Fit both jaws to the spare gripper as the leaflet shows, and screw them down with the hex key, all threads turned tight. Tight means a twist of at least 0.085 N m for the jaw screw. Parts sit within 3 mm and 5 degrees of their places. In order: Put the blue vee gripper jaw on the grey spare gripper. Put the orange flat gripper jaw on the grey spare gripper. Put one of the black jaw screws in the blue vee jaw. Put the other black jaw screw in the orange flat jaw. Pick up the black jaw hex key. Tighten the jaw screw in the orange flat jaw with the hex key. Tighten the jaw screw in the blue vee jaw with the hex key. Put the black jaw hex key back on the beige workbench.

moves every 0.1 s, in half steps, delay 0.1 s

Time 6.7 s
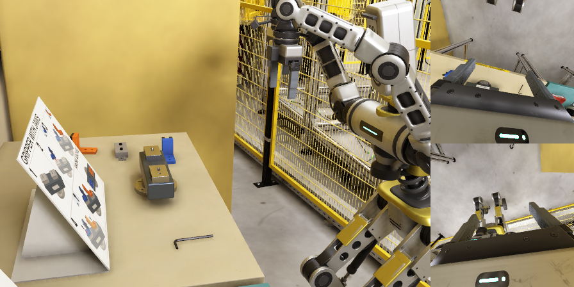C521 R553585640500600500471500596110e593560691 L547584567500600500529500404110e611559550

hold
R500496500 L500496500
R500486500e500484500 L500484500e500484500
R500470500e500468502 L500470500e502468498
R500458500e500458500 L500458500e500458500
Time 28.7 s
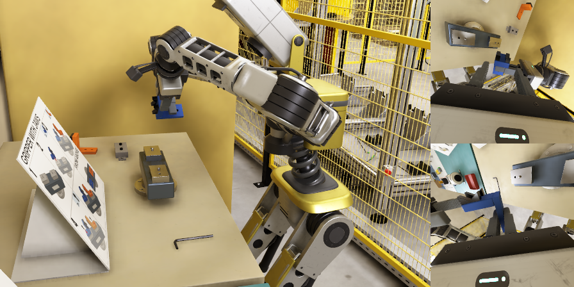C521 R475598554521570432480571567010e463584660 L470583541480571567479430568056e536561461

hold
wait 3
L498510508
L496520517502500500497
L496528526
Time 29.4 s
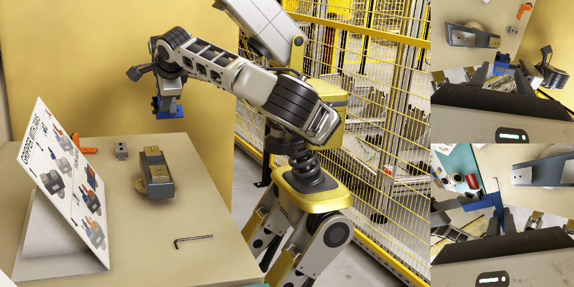C521 R475599554520571432480571568010e463584660 L469584542480571567479430568056e535561461

L494530532
L494532533
L492532531
L494526525
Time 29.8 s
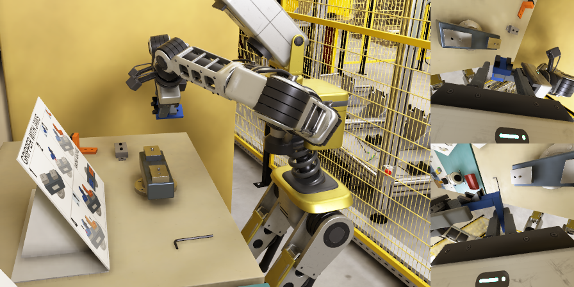C521 R475599554520571432480571568010e463584660 L468590548480571568479429567053e531562463

L496518517
L498510508
hold
hold
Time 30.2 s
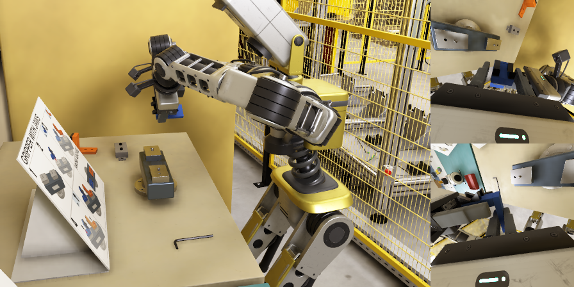C521 R475599554520571432480571568010e463584660 L467594552480571568479429568053e529562464

L500498500500500500460
L500498500500500500460
L500500500500500500464
hold
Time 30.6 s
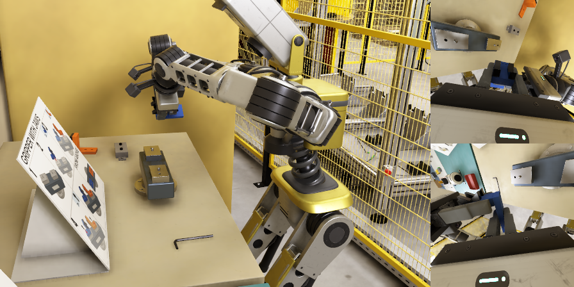C521 R475598554520571432480571568010e463584660 L467594552480571568479429568035e529562464

hold
hold
R500500500500500500514
hold
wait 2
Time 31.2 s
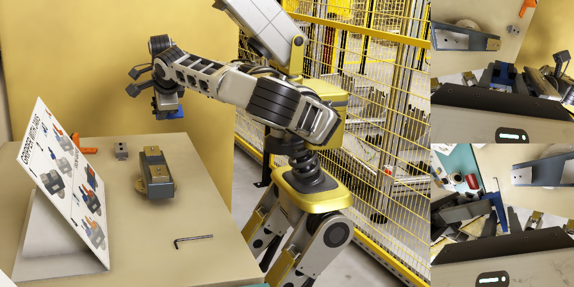C521 R475598554520571432480571568024e463584660 L467595552480571568479429568035e529562464

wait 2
R497488512 L500498500
R491476527502502500503
R475472543504516501500
R455480557508534502506 L500496500
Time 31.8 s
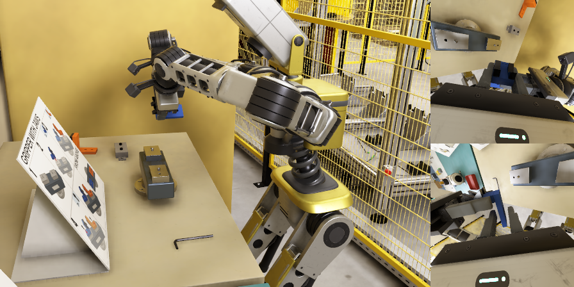C521 R473595558519571432481570569027e464584661 L467595552480571568479429568035e529562464

R430506563515564500500 L500486500
R410532564521590497506e531470539 L500478500498502500500
R403544566524600496500 L502486500492516498500
R402546568523602491506 L504502499484534498500
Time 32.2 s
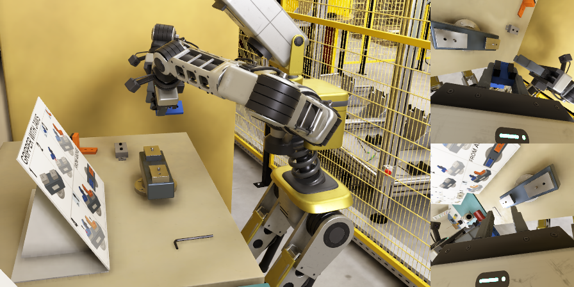C521 R459597570490578438514563577037e470579671 L467592552481571568480430568035e528561465

R404548570520604486500 L505526497471558499500e446496542
R409548572518604484506 L505544495463576501500e431494561
R413546573514604479500 L504554493459584506500e429498569
R416546571510604478505 L501556490459588514500e440500567
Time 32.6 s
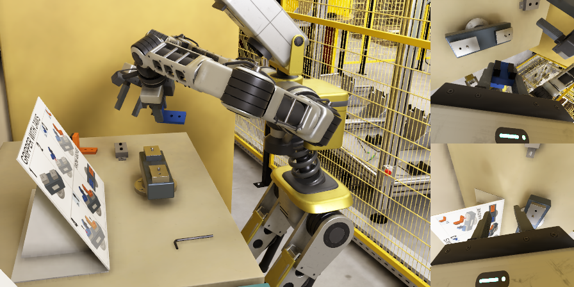C521 R436608587461589477577545544049e470576670 L468598551510586551518448584035e517560473

R419546568506604477500 L497556489462588521500e454498560
R421546567502604476506 L494554490466588527500e467498549
R424548563496604476500 L490552491471588532500e479500534
R425548561491604479500 L487550493477584535500e487504517
